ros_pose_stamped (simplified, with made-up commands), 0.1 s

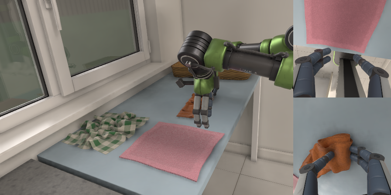R 498 -268 802, 14 17 -98, -60 -77 -22, 37, tips 0 -28 145, 12 26 146, -12 26 146. L 352 149 897, 0 0 -100, 8 -100 0, 56, tips 0 37 146, 12 -36 146, -12 -36 147. Base. Camera 126 782 1231, 53 -77 -35, -84 -53 -12
right_pose: {position: {x: 0.4982, y: -0.2682, z: 0.8016}, orientation: {x: -0.940, y: 0.321, z: -0.039, w: 0.105}}
right_gripper: {position: 0.0372}
right_thumb: {thumb_x: 0.0000, thumb_y: -0.0279, thumb_z: 0.1455}
right_index: {index_x: 0.0115, index_y: 0.0264, index_z: 0.1462}
right_middle: {middle_x: -0.0115, middle_y: 0.0265, middle_z: 0.1460}
left_pose: {position: {x: 0.3516, y: 0.1489, z: 0.8970}, orientation: {x: -0.999, y: -0.038, z: 0.002, w: 0.002}}
left_gripper: {position: 0.0556}
left_thumb: {thumb_x: 0.0000, thumb_y: 0.0368, thumb_z: 0.1455}
left_index: {index_x: 0.0115, index_y: -0.0357, index_z: 0.1465}
left_middle: {middle_x: -0.0115, middle_y: -0.0361, middle_z: 0.1466}
base: {forward: 0.0000, left: 0.0000, turn_left: 0.000}

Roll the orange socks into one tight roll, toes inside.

right_pose: {position: {x: 0.4994, y: -0.2664, z: 0.7998}, orientation: {x: -0.941, y: 0.321, z: -0.039, w: 0.105}}
right_gripper: {position: 0.0295}
right_thumb: {thumb_x: 0.0000, thumb_y: -0.0229, thumb_z: 0.1454}
right_index: {index_x: 0.0115, index_y: 0.0224, index_z: 0.1462}
right_middle: {middle_x: -0.0115, middle_y: 0.0225, middle_z: 0.1460}
left_pose: {position: {x: 0.3518, y: 0.1489, z: 0.8971}, orientation: {x: -0.999, y: -0.038, z: 0.001, w: 0.002}}
left_gripper: {position: 0.0561}
left_thumb: {thumb_x: 0.0000, thumb_y: 0.0365, thumb_z: 0.1456}
